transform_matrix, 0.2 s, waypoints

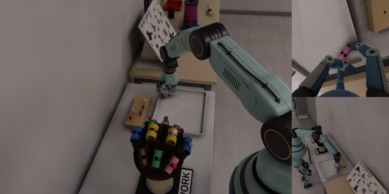R 384 -521 -8, 0 -1 -100, 58 -81 1, 51, tips 0 29 102, 31 18 147, -31 17 147. Base. Camera 223 491 867, 21 -73 -65, -97 -23 -5
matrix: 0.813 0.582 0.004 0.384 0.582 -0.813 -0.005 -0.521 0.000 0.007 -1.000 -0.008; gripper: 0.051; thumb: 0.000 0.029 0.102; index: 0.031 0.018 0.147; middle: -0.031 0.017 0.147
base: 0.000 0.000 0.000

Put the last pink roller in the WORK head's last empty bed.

matrix: 0.806 0.592 0.009 0.384 0.592 -0.806 -0.006 -0.520 0.004 0.010 -1.000 -0.008; gripper: 0.037; thumb: 0.000 0.029 0.103; index: 0.025 0.018 0.146; middle: -0.026 0.017 0.146
